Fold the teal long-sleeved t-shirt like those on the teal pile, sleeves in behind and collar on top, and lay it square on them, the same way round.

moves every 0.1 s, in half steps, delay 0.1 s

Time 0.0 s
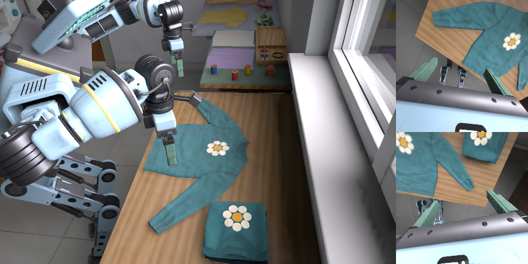C537 R472625402501600500528500404110e408591363 L470633527499600500528500404110e421591584

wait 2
R500502500
R499506497504502500500
R499510497506504501500
R499512497506506501500e496514494
R499516497508506502500e495522491
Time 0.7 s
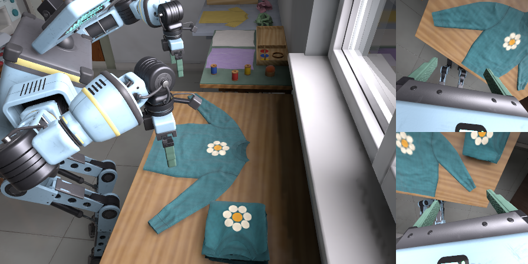C537 R471627402500600503525503403110e408594362 L470633526499600500528500404110e421591584

R498520499512506503500e496532489
R500526500514508502500e498536490
R500528504514508502500e500538491
R501530512516506503500e502542492
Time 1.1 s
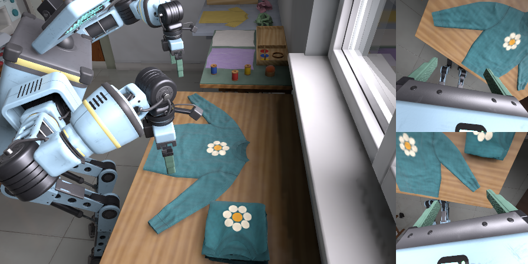C537 R471632401499599512520512403110e407602360 L470633526499600500528500404110e421591584

R503534517518504504500e507548494
R507534523519504507500e512552497
R510536531519502507500e522556501
R513536539518498504500e526558506
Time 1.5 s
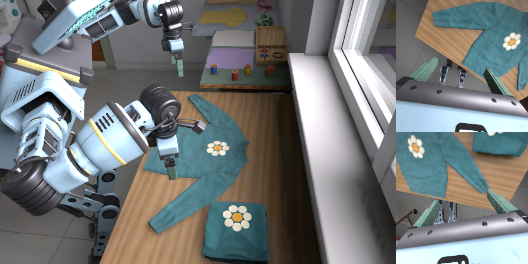C537 R472639406496596526516526405110e410614359 L470633526499600500528500404110e421591584

R516534545518494504500e531556510
R519534553518492504500e537548515
R522532561516488503500e546548524
R523526568514484502500e551542528
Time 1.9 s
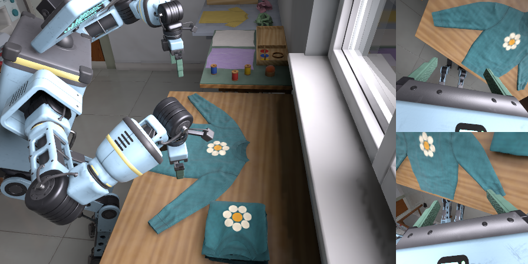C537 R476647417491592539519540410110e419626363 L470634527499600500528500404110e421591584

R525524574511480501500e554532535
R525520578510478498500e560530542
R525516583508476497500e559518543
R522512584504474495500e563508550
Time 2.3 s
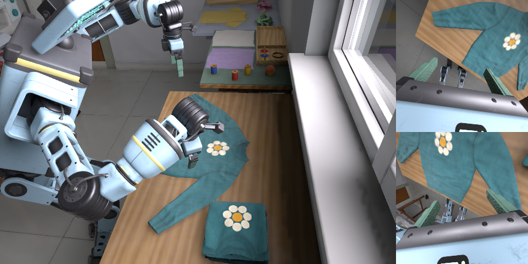C537 R482652434484588544533547418110e431632372 L470633526499600500528500404110e421591584

R521504583501472494500e560496551
R520500585497472492500e560486555
R517496581494472490500e556480555
R514494578493472488500e551474555
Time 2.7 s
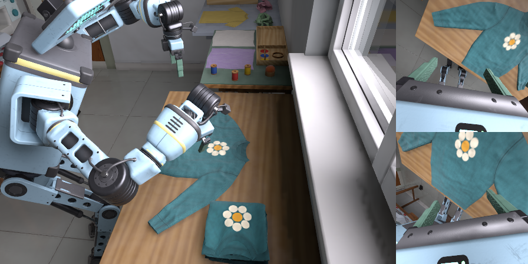C537 R486653452479589540552544427110e445629384 L470633527499600500528500404110e421591584

R512490574491474487500e547466555
R510486567488476488500e541462555
R511486561486478487500e536456555
R511486552486480487500e531452552
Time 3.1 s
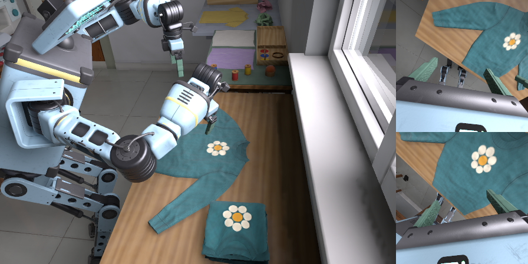C537 R489651468481594528569533436110e454621397 L470633527499600500528500404110e421591584

R510484545485480484500e525452550
R509484537485482484500e519452544
R509482533486484487500e514452540
R508484526486488487500e510458536
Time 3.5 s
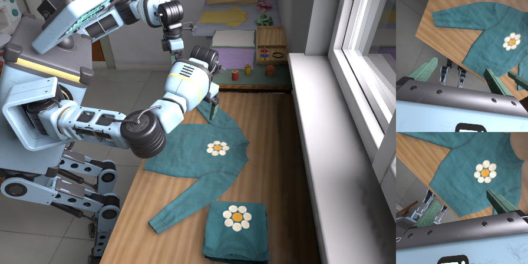C537 R491647478488598514581518444110e459610407 L470633527499600500528500404110e421591584

R508484521486490487500e507460532 Le500498500
R508484517487492490500e504466529
R508490511491494491500e501472521
R507490508493494492500e499474515
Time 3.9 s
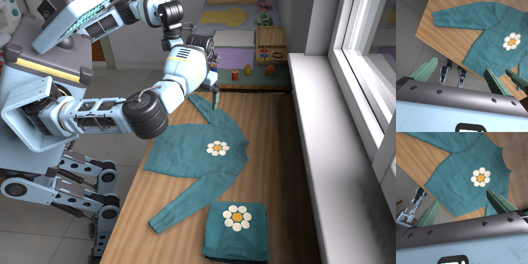C537 R492644482496600504586505449110e460602413 L470633527499600500528500404110e421591584

R504492506494496495500e501482516
R503494504497498496500e500488509
R502498501498498499500e499496502
hold
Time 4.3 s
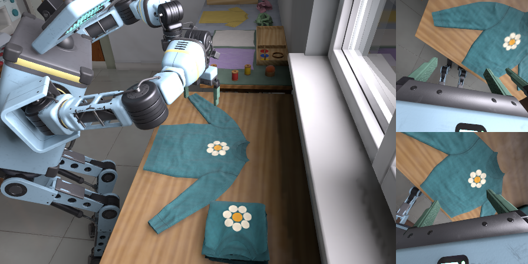C537 R493642483500600500587500451110e460600415 L470633527499600500528500404110e421591584

R499500502500500500500
hold
hold
B501500496
B504501485
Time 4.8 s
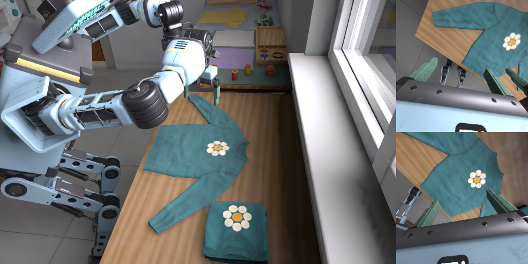C537 R493642483500600500588500452110e459600415 L470633526499600500528500404110e422591583

B508502469
B513502455
B516503443
B518503436
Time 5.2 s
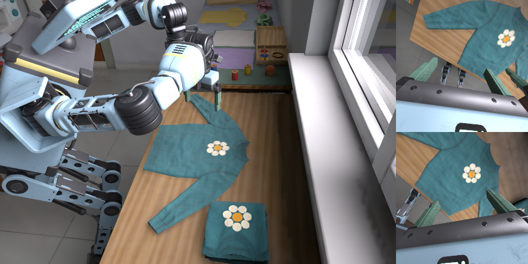C537 R495642469500600500582500443110e453600403 L477633515499600500518500402110e437591575

B519503433
B518503434
B517503438
B514503448
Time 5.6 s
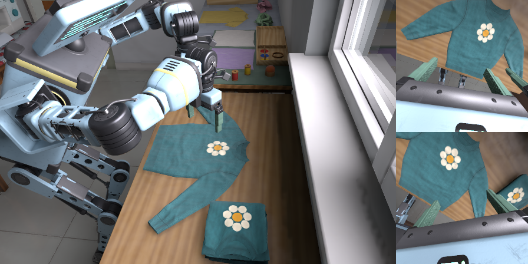C537 R495642442500600500568500427110e440600386 L486633491499600500497500400110e460591558

B511502461
B507501476
B502500491
hold
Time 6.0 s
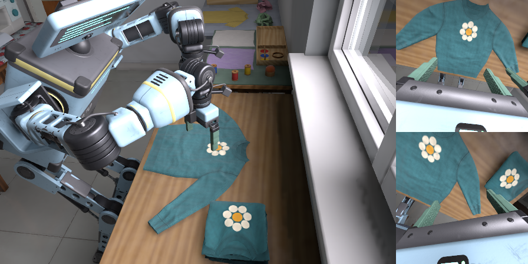C537 R493642429500600500560500420110e434600380 L490633477499600500487500401110e468591550

hold
hold
hold
hold
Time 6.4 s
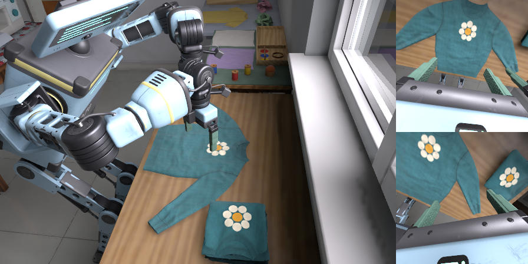C537 R493642429500600500560500420110e434600380 L489633478499600500487500401110e467591550

hold
R493500506500502500460 L495502506500500500460
R484504510500506500460 L490508513500500500460
R470506517500510500460 L480514524500500500460
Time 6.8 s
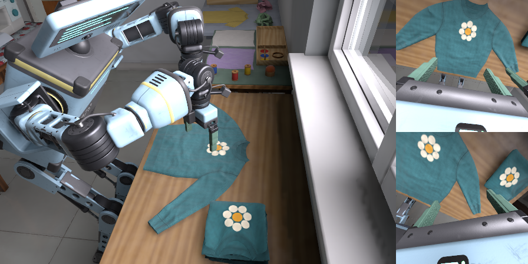C537 R492642430500600500559500420110e434600380 L488634479499600500487500401099e468591552

R455510525500514500500 L470520535500500500460
R442514534500518500500 L461528546500500500467
R435518540500522500460 L456534552
R432524541500524500460e491498491 L453538553
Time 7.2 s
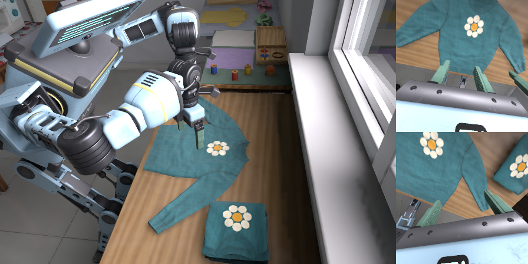C537 R481645436500600500549500413086e432600377 L481639487500600500487500401045e468593564

R431528538499524502466e493498492 L454542551
R435530535501526503500e497502496 L455544548500502500500
R437534535502526501500e499506497 L455544543
R443536531500524500500e504508502 L458546538
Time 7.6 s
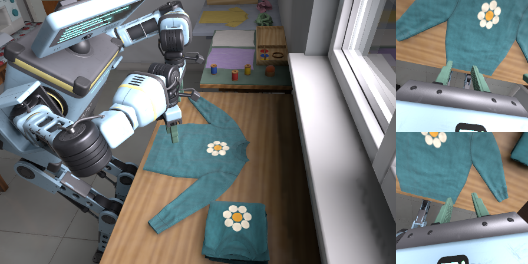C537 R466652444500600500532500405045e431601376 L471648498500600500486500401045e468597575

R448538526500526500500e504506502 L460548532
R451540523500526500500 L462550529
R453540520501524503500 L465550523
R459540516501522503500 L467550518e500520513
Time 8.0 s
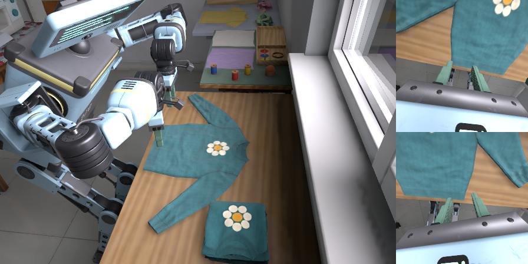C537 R455660450501600500513500401045e432603377 L462659505500600500486500401045e467603581

R463546513500522500500 L468552511e502518505
R468548511500518500500 L472554509
R469554510500516500500 L472558509
R474556508500514500500 L473558505
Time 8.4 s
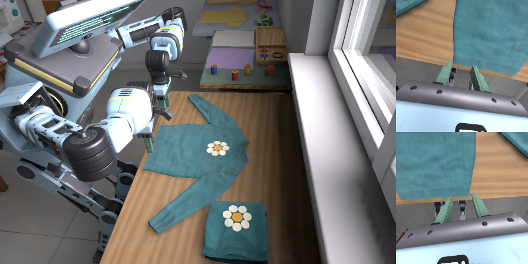C537 R447671453500600500498500400045e434607378 L455671507500600500486500401045e468608582

R475558506500512500500 L476556504
R480552504500512500500 L479550501
R486542502500508500500e505518503 L485540499
R493530501500506500500 L490526498
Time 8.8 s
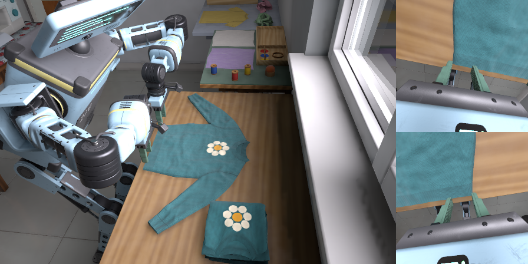C537 R442683454500600500488500401045e436614379 L450683508500600500486500401045e469615581

R497516501 L495516497e503504499
R498508499
L500502500
hold
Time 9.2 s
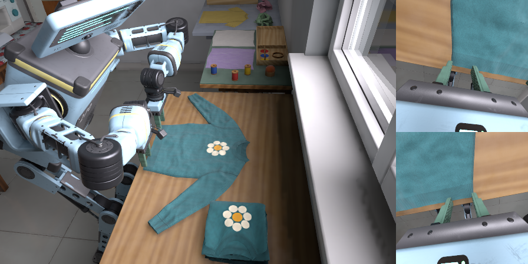C537 R441686454500600500486500401045e436615379 L449686507500600500486500401045e469616580

hold
hold
R502504501 L500506500
R502510501 L501512498
R502512501500502500500 L501514498
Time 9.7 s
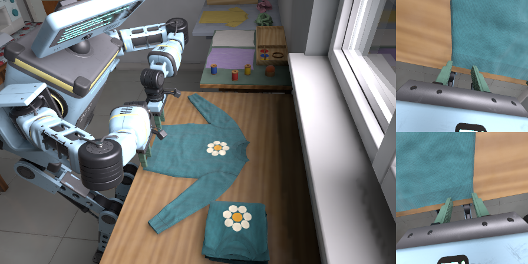C537 R441687454500600500486500401045e436616379 L449687507500600500486500401045e469617580

R502512501 L501512498498502499500
R500512500 L501510498
R499510502 L501510498
R499506502 L500508500
